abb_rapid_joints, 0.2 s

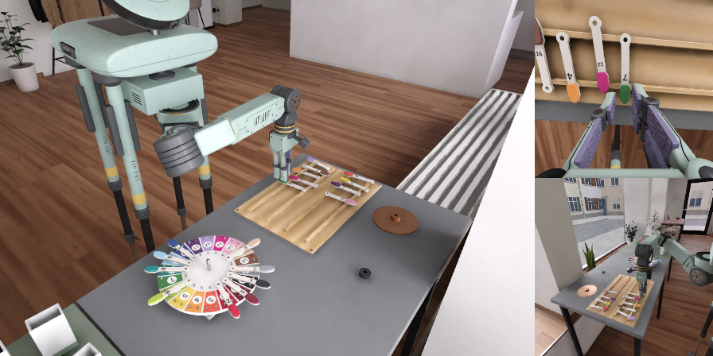R joints 37 108 -71 130 -64 92 86, 505 185 47, 0 0 -100, 20 -98 0, 23. Torso joints 551. Base. Camera 1204 -535 690, -61 57 -55, 68 73 -1
MoveAbsJ [36.6,108.1,-71.2,130.4,-64.4,91.9,86.0], vmax, fine, tool0;
g_MoveTo 22.9;
Set_torso [551.0];
Set_base [0.0,0.0,0.0];

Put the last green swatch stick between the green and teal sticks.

MoveAbsJ [36.6,108.0,-71.6,130.6,-64.8,91.6,86.1], vmax, fine, tool0;
Set_base [-0.1,0.0,0.0];
